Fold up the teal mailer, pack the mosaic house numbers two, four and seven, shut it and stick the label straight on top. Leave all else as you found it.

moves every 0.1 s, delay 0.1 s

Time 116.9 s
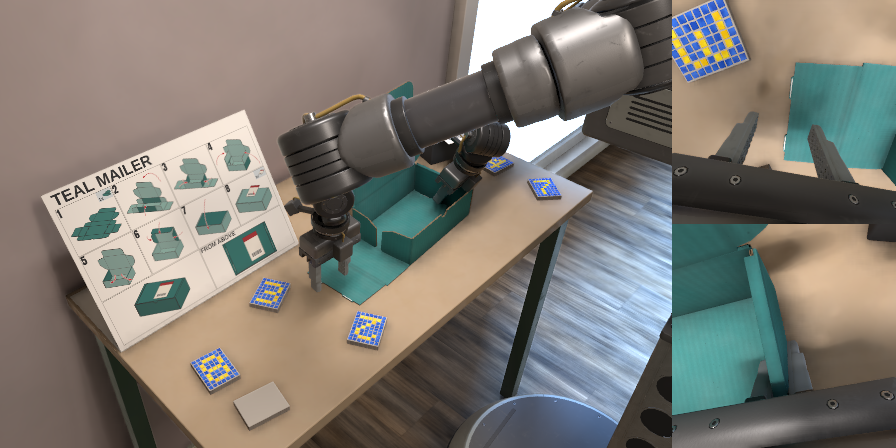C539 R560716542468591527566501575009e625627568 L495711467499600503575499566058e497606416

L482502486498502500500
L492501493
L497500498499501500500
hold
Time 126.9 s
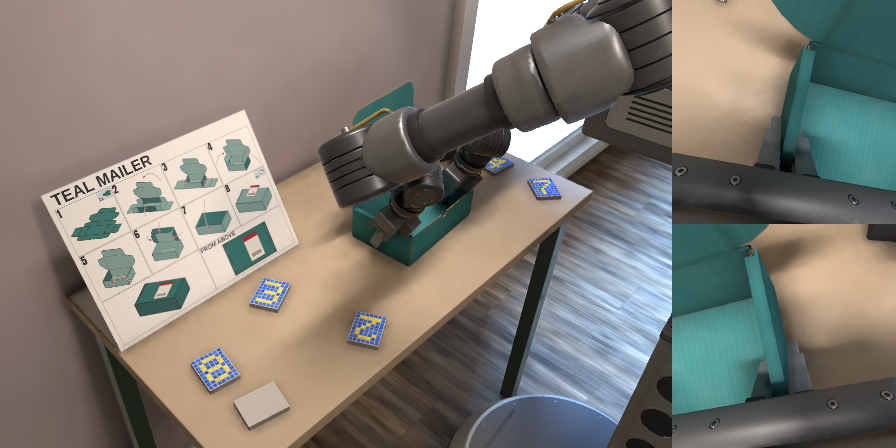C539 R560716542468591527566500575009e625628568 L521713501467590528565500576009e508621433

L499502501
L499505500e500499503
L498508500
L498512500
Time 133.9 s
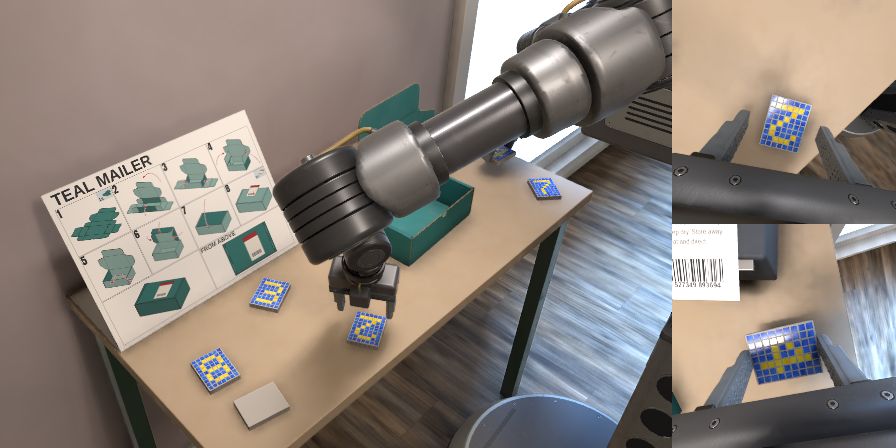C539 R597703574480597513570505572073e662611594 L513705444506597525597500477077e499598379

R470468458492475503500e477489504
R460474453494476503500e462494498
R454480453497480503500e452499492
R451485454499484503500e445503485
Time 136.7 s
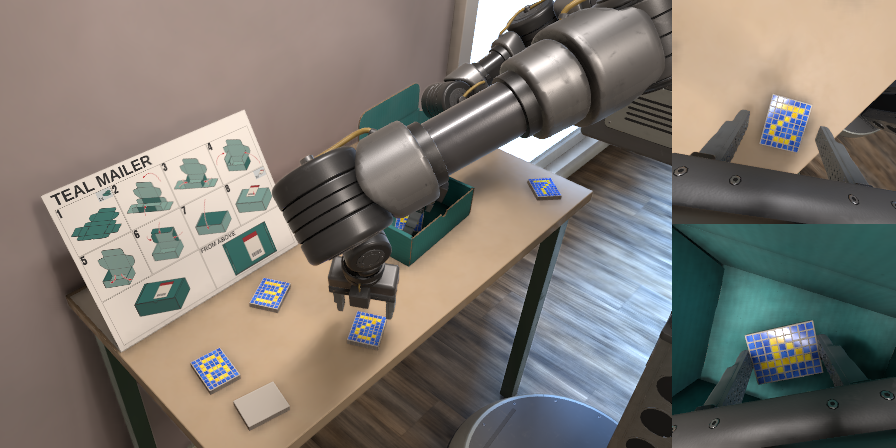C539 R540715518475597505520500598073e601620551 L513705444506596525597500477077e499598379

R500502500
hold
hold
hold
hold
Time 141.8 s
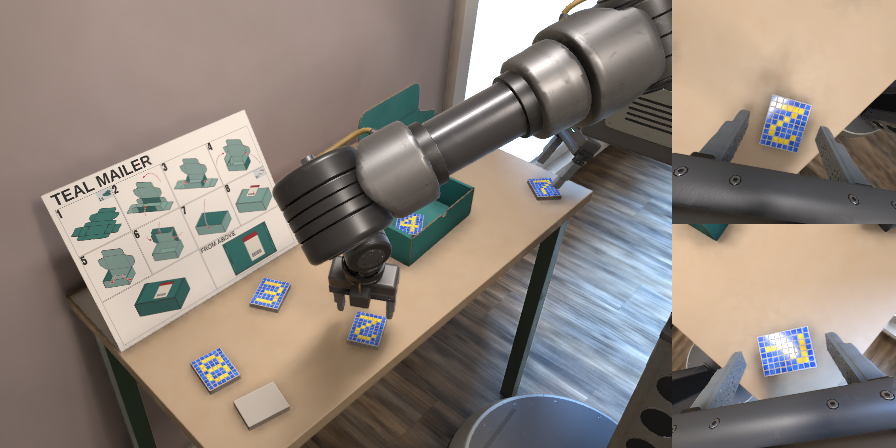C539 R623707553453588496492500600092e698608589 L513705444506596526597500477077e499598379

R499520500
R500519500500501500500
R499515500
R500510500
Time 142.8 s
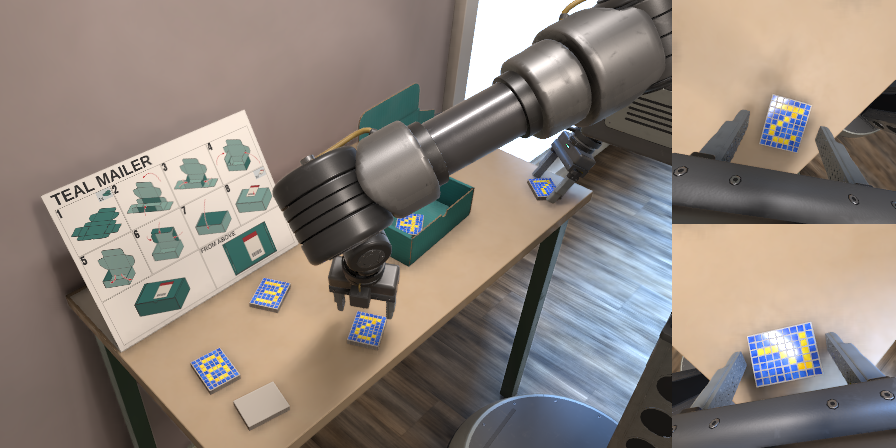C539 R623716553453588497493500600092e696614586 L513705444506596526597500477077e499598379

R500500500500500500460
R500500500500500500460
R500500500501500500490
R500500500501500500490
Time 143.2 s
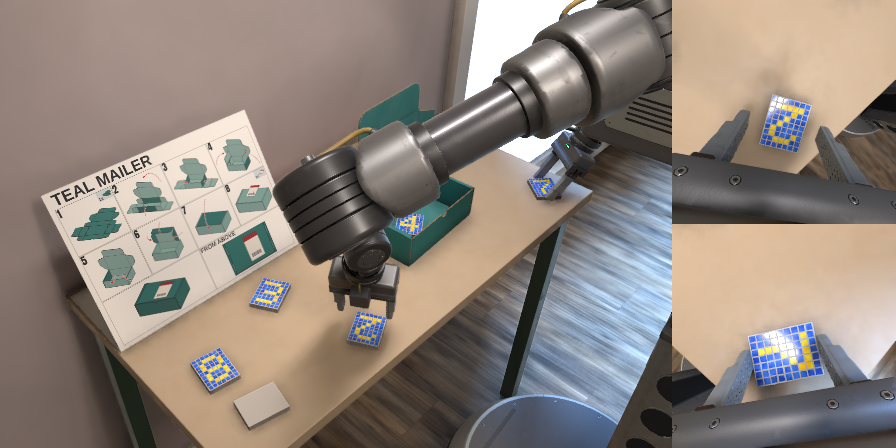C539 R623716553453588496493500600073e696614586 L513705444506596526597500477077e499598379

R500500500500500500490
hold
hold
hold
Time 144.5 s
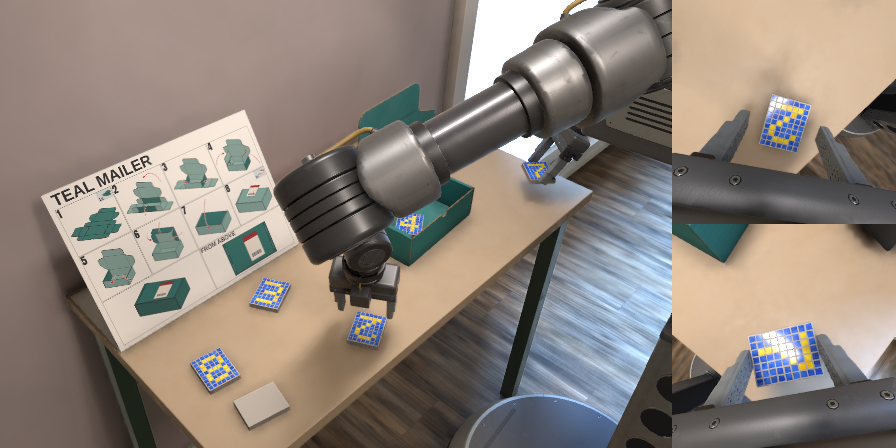C539 R612700549453588499498500600073e690611590 L513705444506597525597500477077e499598379

R442472476499508501500
R440476474499509500500
R439482472499511500500
R439487471500512500500
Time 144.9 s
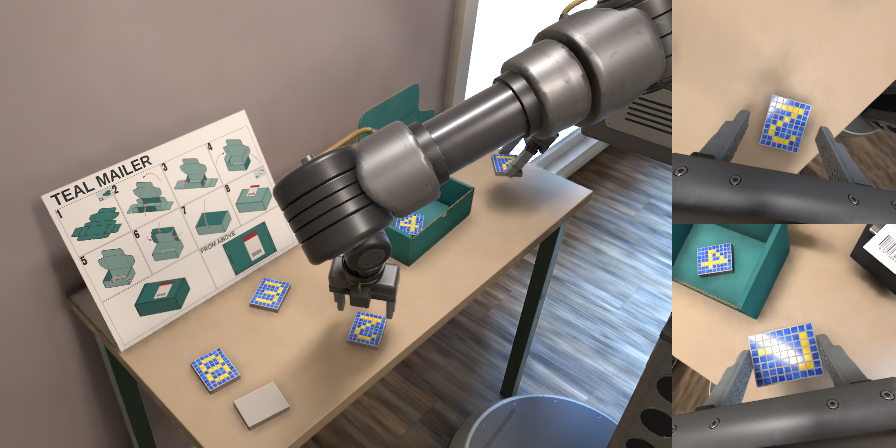C539 R591691541452588503509501600073e670615591 L513705444506597525597500477077e499598379

R439493471500513500500e404509470
R438497471500513499500e410508460
R438501471501513499500e421509452
R440504472501513499500e434508449
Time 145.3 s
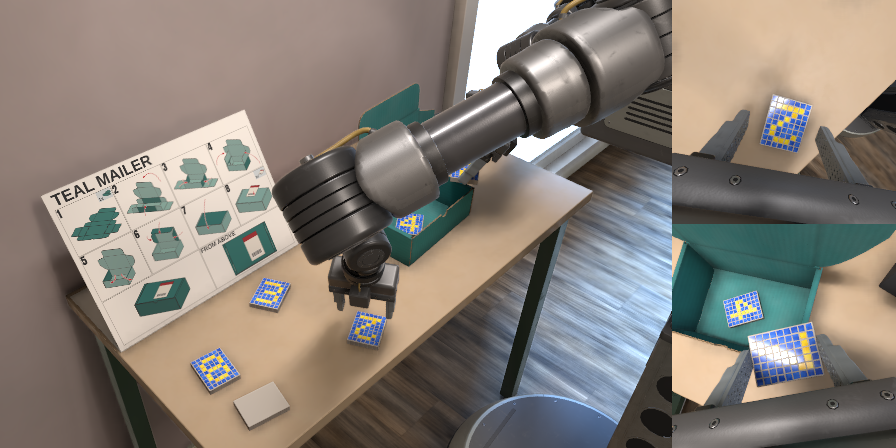C539 R562689528454588513528501596073e624620575 L513705444506597525597500477077e499598379

R446506475501513500500e448505452
R453506480500511500500e460502459
R465504485500508500500e472500469
R478503491500505500500
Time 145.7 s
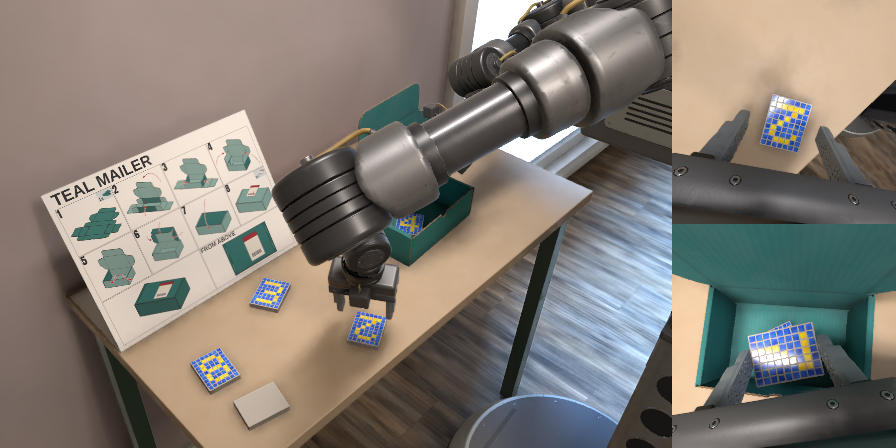C539 R544691520457588520542500591073e609621561 L513705444506596526597500477077e499598379

R490502496
hold
hold
R501499500
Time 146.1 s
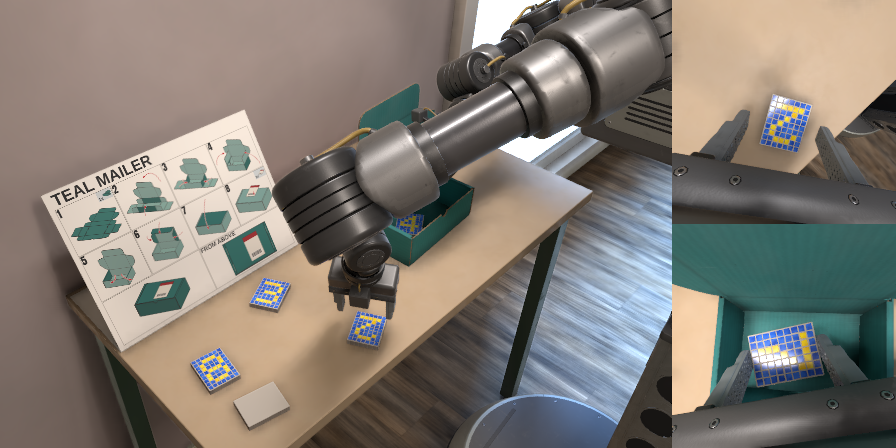C539 R540691518457588521544500590073e605621556 L513705444506596525597500477077e499598379

hold
R500502500
R500507500
R500516500
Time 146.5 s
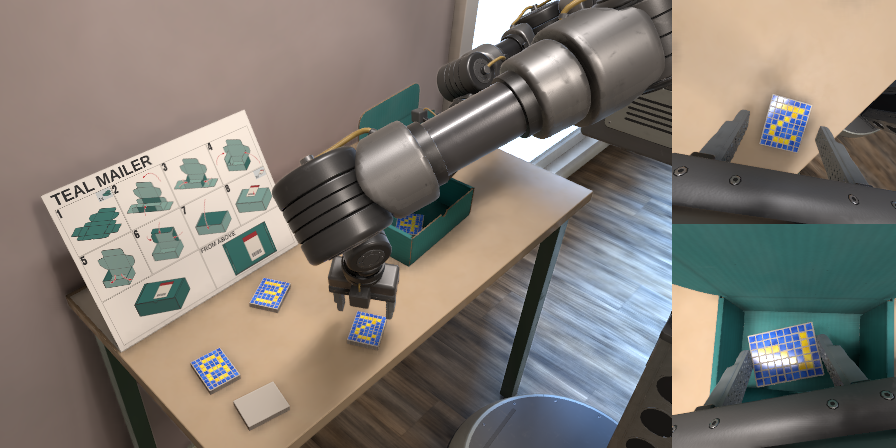C539 R539693518458588521545500590073e605622556 L513705444506596526597500477077e499598379

R501524500
R501530501500500500500
R500532500e500504496
R500530499e498503494
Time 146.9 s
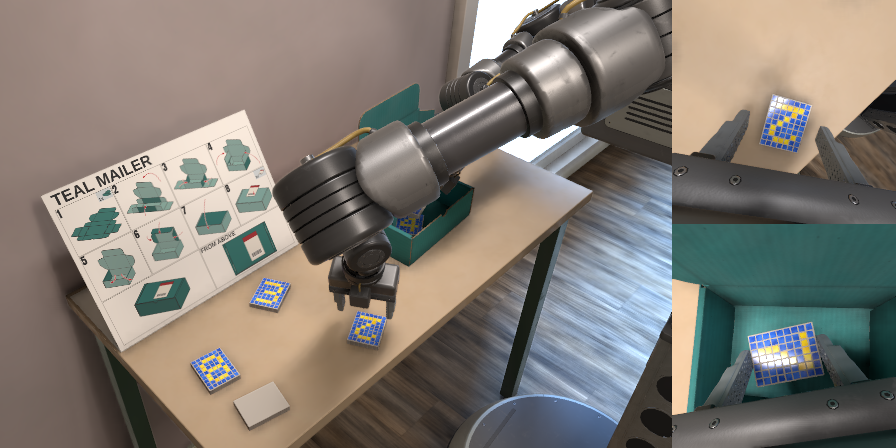C539 R539704518458588521545499589073e606624555 L513705444506596525597500477077e499598379

R500524499
R501515500
R501509500
hold
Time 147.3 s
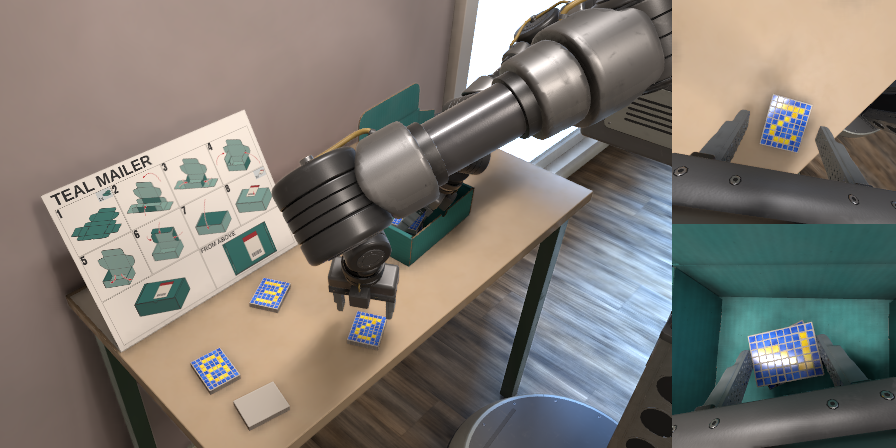C539 R539712518458588521544500590073e606625553 L513705444506596526597500477077e499598379

hold
R501499500
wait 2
R500500500500500500516 L501504499500501501500
R500499500 L502509499500502501500
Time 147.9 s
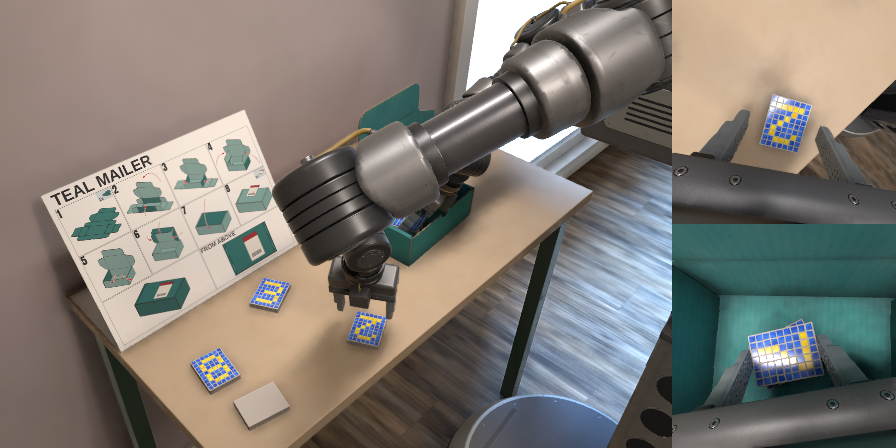C539 R540712518458588521544500590073e606625553 L513705444506596526597500477077e499598379

R500497499 L502515498500503500500
R500494500 L502518498500503500500
R501486500 L502520497500503500500
R501475500e500494507 L502518498
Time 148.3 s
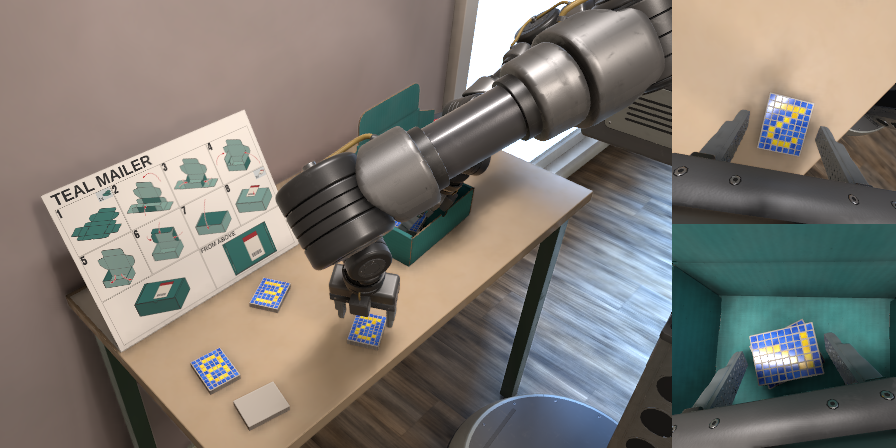C539 R539711518458588521544500590089e606625553 L514711443507597525597500474077e500601380

R503464502499499501500e502491513 L501512499
R506458504497496502500e506489521 L501507500
R513461509494491503500 L500503500
R521469516491486505500
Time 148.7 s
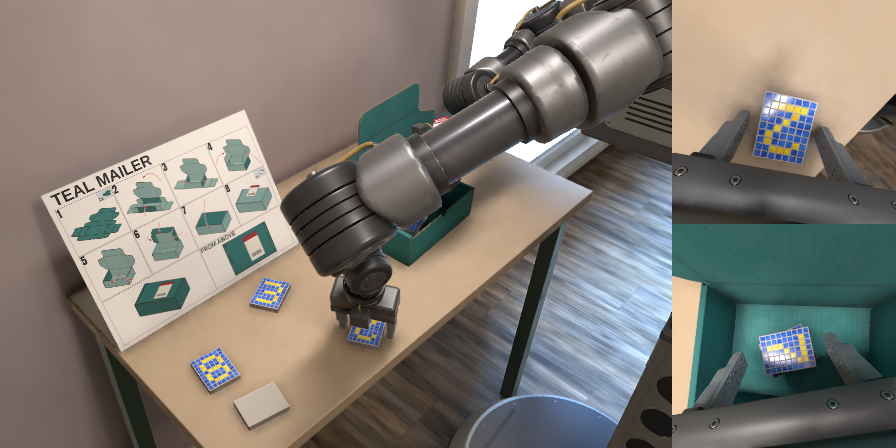C539 R541696519455588517541503591089e609620563 L514717442507597525596500472077e501604382

R530478523487481508500
R535485529486477510500
R536488535487477511500
R534489539489477512500e577480541
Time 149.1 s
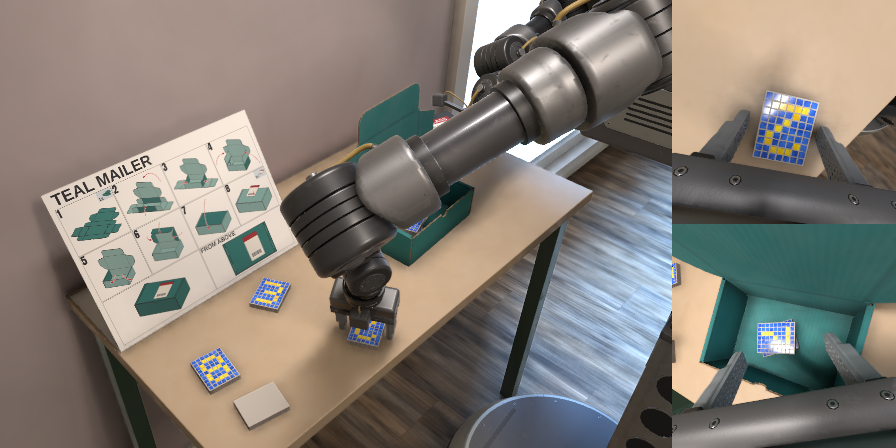C539 R551688527447584493518519596089e628615582 L514717443507597525596500472077e501604382

R530489542492478513500e568479530
R526490545494479514500e556479522
R521493548495479514500
R516494550497480514500
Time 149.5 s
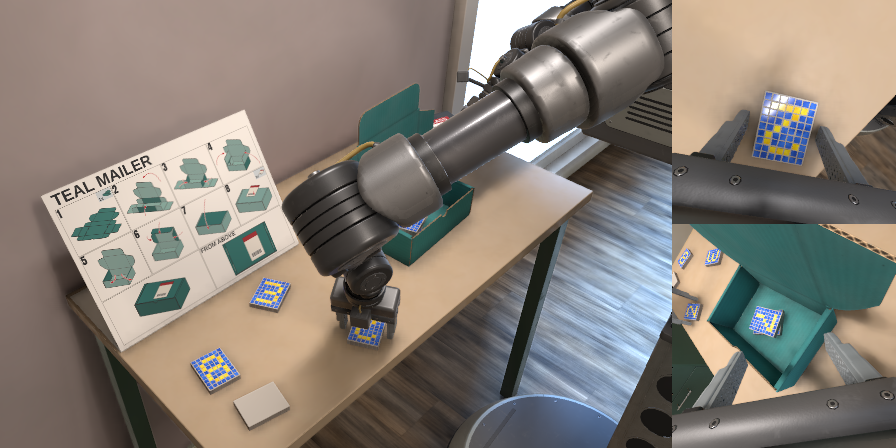C539 R564684543440572466484531594089e655606595 L514717442507597525596500472077e501604382

R508495550500479515500
R499497548502479517500
R484500542505479518500
R473503535507480518500
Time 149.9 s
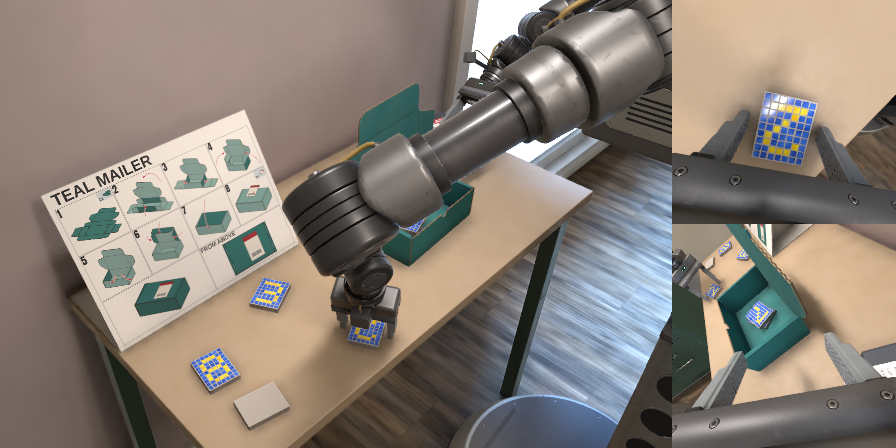C539 R568682564438559447452525584089e662602598 L514716443507597525596500472077e501604382

R464504525508482516500
R463505516507486513500
R469503508506491510500
R480503504505495506500 L500500500
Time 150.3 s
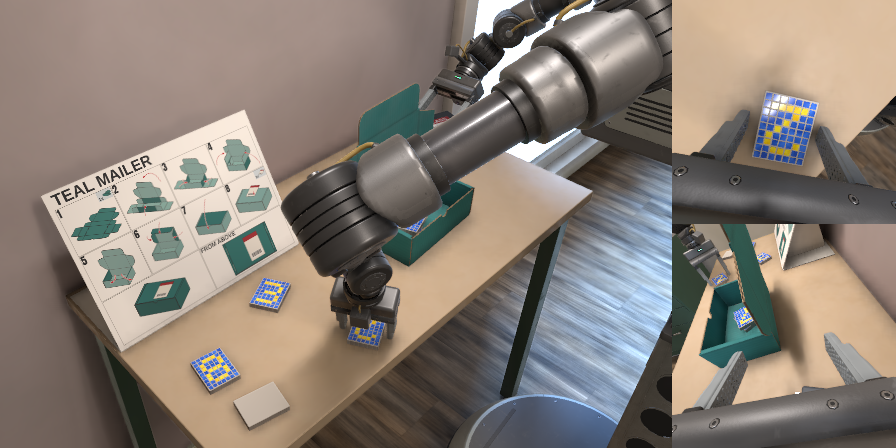C539 R553684576441550436427501569089e639605592 L514717443507597525596500472077e501604382

R491502501
hold
hold
hold
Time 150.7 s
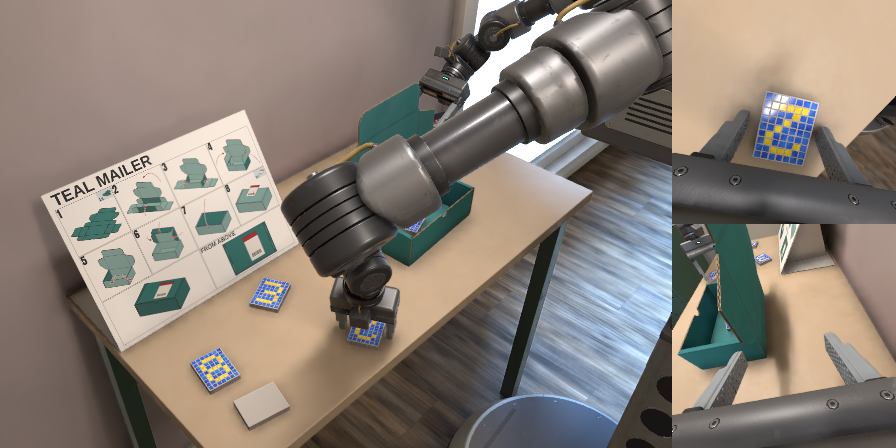C539 R550684576441550436425496566089e637606591 L514717443507597525596500472077e501604382

R500500500
hold
hold
L501499499
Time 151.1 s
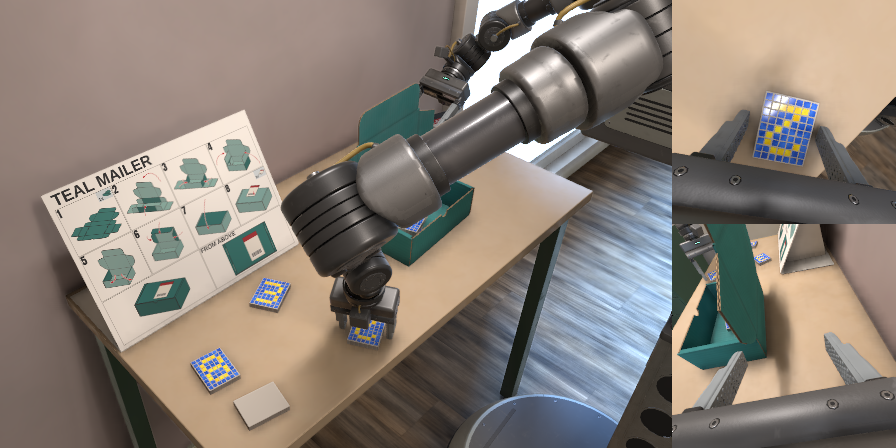C539 R550684576441550437425496567089e637606591 L514717443507597525596500472077e501604382

hold
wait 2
L500500500500500500460
L500500500500500500460
L500500500500500500460
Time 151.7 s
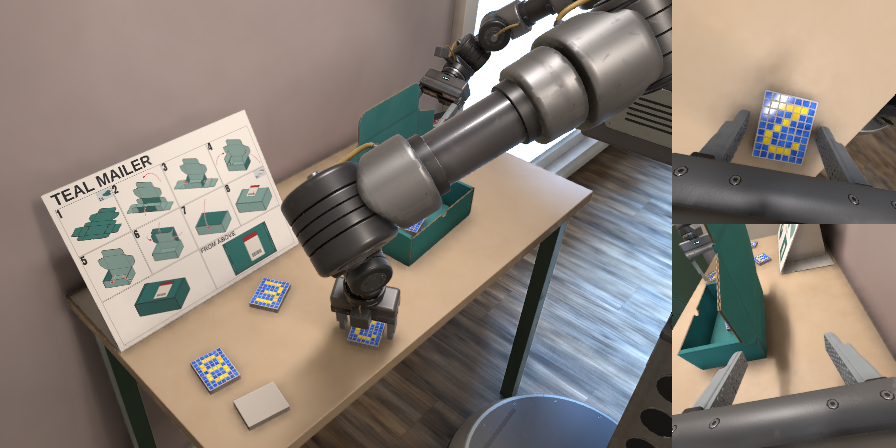C539 R550684576441550437425496567089e637606591 L514716442507597525596500472076e501604382

L500500500500500500460
L500500500500500500460
L500500500500500500490
L500500500500500500490
L500500500500500500490
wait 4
L500495500
L501490500
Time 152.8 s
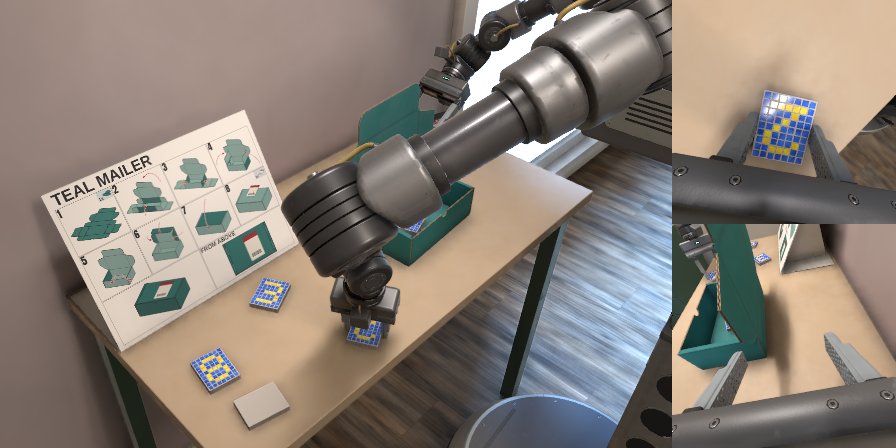C539 R550684576441550437425496567089e637606591 L514716442507597525596500472057e501604381

L502482504
L504476509500499500500
L508471521499497501500
L513470533499495502500
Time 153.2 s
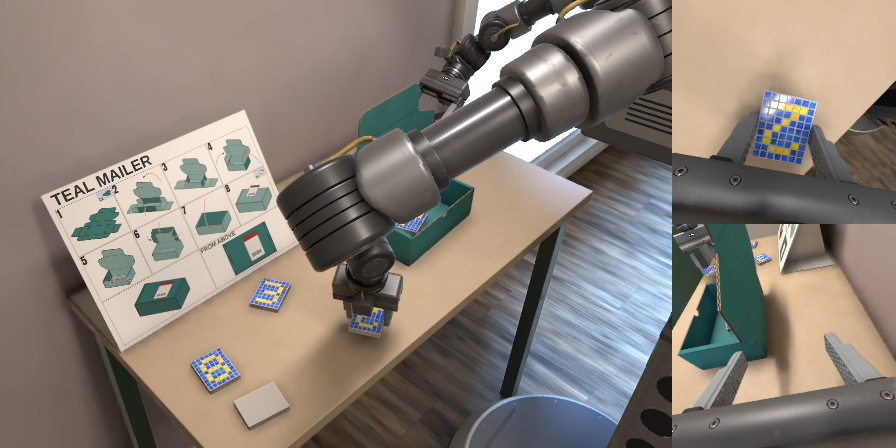C539 R550684576441550437425496567089e637606591 L515709445506597525596501474057e500601380

L519470547499492503500e488500540
L522471555499489503500
L522472560499485502500
L522474562499481501500
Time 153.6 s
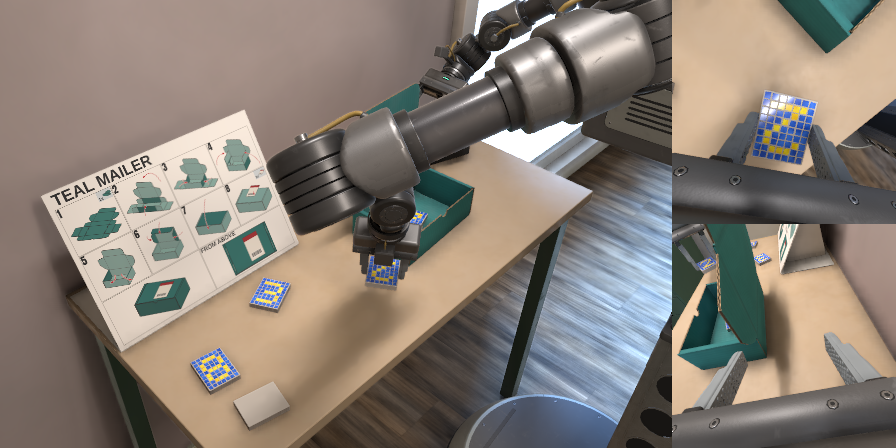C539 R550684576441550437425496567089e637606591 L524695467499597524599504489057e495602402

L521478562500477501500
L521484564500473500500e510503587
L521492565501472499500e518504583
L521499565502472498500e525506575
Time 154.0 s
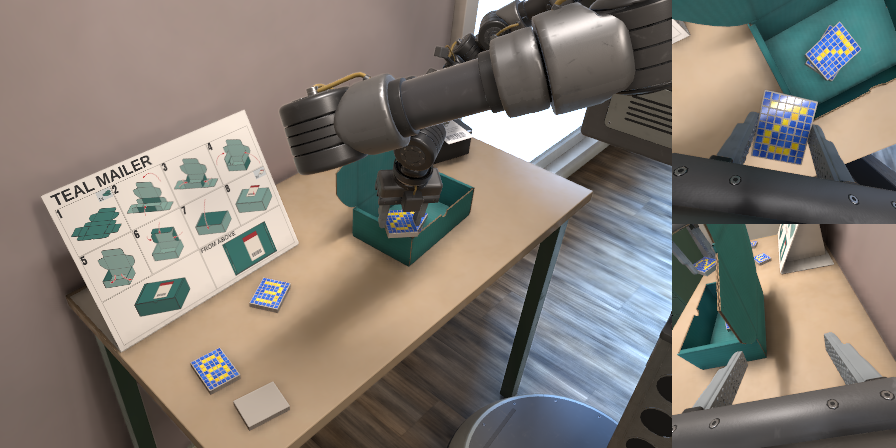C539 R550684576441550437425496567089e637606591 L532689493490597522597504524057e498603435

L519504561503474498500
L516507553502478498500
L512507538502485498500
L508505524502491499500
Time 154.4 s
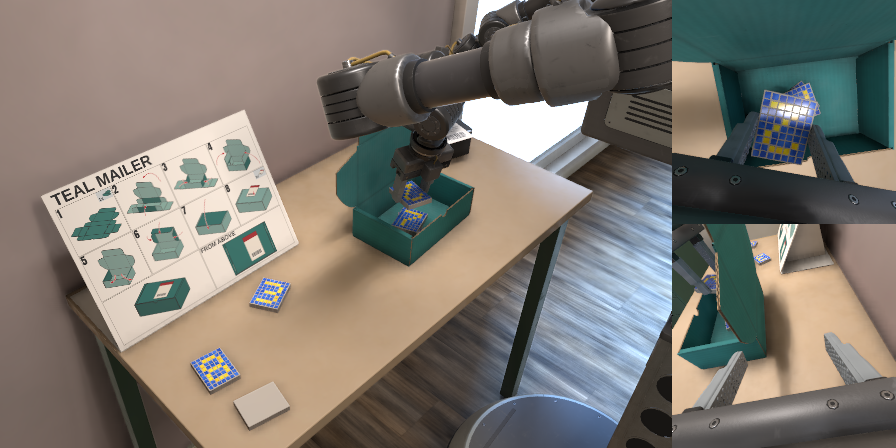C539 R550684576441550437425496567089e637606591 L539691515486597521585501552057e510607456

L503502511501495500500
hold
L500500499
hold
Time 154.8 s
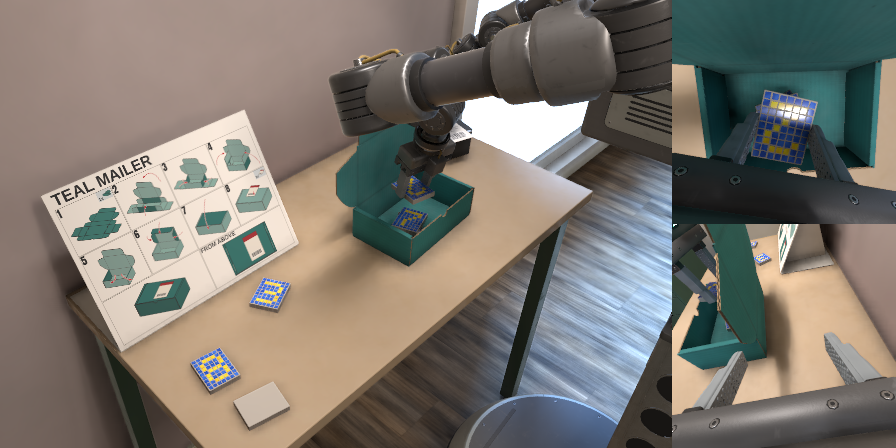C539 R550684576441550437425496567089e637606591 L540692518485597521583501556057e512608459

hold
L500504500
L500510499
L500518498
L500524499501500500500
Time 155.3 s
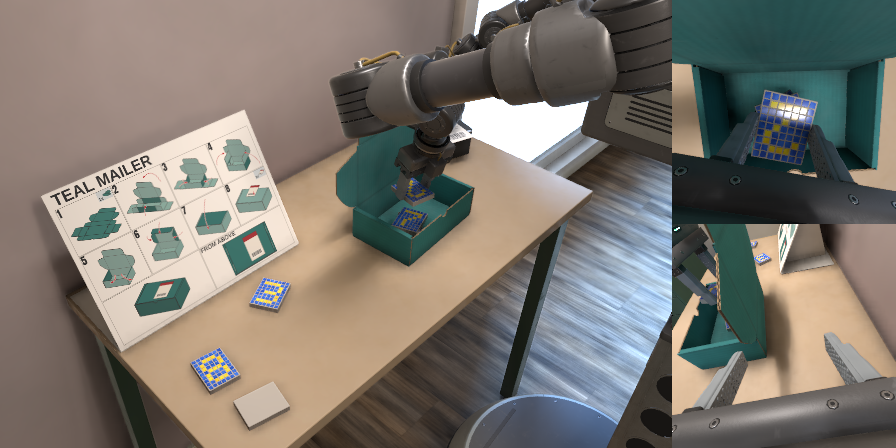C539 R550684576441550437425496567089e637606591 L540695518485597521583501556057e513610458

L500527499e505513494
L500528499e506512497
L500523500
L501517500
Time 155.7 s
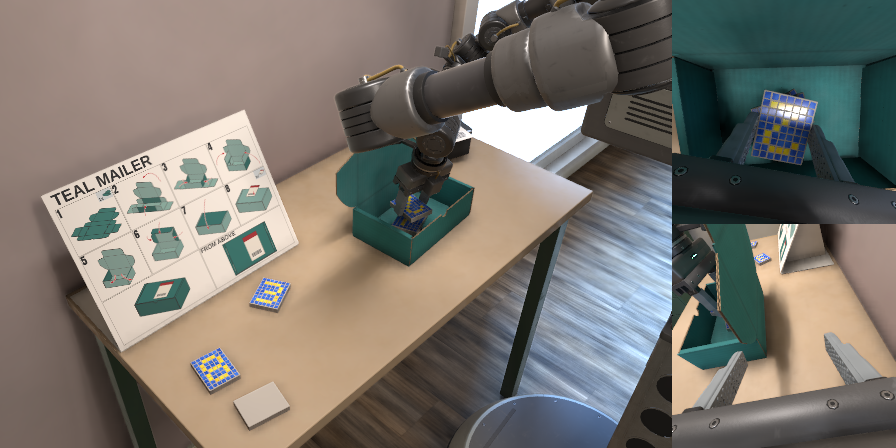C539 R550684576441550437425496567089e637606591 L540706517485597521583500556057e515616457

L500510500
L500505499
hold
hold
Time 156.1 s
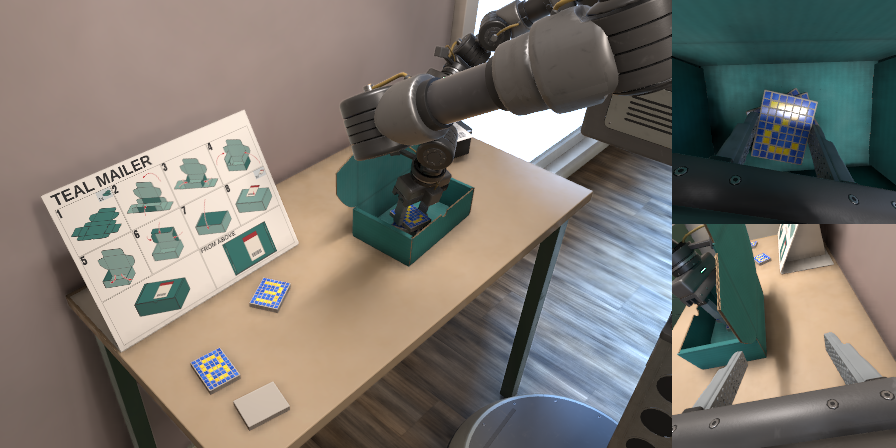C539 R550684576441550437425496567089e637606591 L540710517485597522583500556057e516617456

hold
R500500499500500500471 L500500500500500500540
R499500498 L500500500500500500540
R498500496 L501500500500500500540
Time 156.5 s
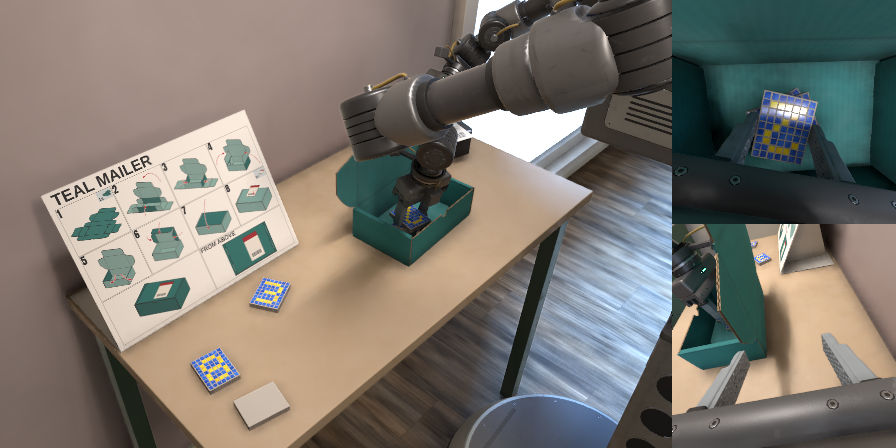C539 R550684576441550437425496567077e637606591 L540710517485597522583500556065e516617456

R498500495 L501500500500500500531
R498501494500499501500 L500503500
R497501494 L500506500
R497501493 L500511500
